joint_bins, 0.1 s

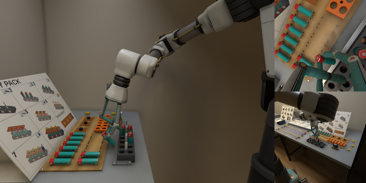R joints 55 61 -92 126 40 -70 -106, 482 -237 63, 28 0 -96, -96 -1 -28, 42, tips 0 53 154, 14 6 201, -14 6 202. Torso joints 519. Base. Camera 405 304 351, -8 -98 -21, -100 7 5

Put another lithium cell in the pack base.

128 129 128 130 129 128 129 40 128 128 128 128 128 128 128 128 128 128 128 128 128
